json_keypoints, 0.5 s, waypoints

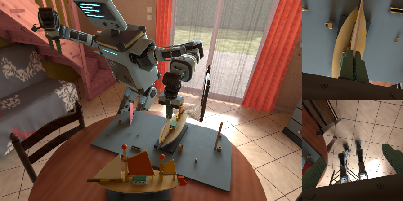R 476 -115 462, 0 0 -100, 0 -100 0, 110. L 237 635 222, 0 0 -100, 30 -95 0, 3. Base. Camera 858 1113 779, -61 -60 -51, -71 71 1
{"right": {"points": [475.6, -114.6, 582.0, 475.7, -49.5, 462.1, 476.0, -179.5, 461.9]}, "left": {"points": [236.8, 634.7, 342.4, 240.5, 624.1, 222.4, 233.8, 645.8, 222.4]}, "base": [0.0, 0.0, 0.000]}

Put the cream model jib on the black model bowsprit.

{"right": {"points": [476.0, -114.1, 581.9, 476.0, -49.1, 461.9, 476.3, -179.1, 461.8]}, "left": {"points": [237.0, 634.8, 338.8, 240.0, 625.3, 218.8, 234.1, 644.4, 218.8]}, "base": [0.0, 0.2, 0.000]}
